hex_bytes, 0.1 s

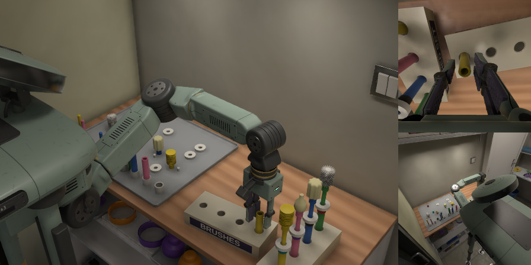R 139 902 926, 0 100 0, -69 0 72, 35. Base. Camera 993, -1 57 82, 100 2 0

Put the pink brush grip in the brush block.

803813770800800800B61800800800
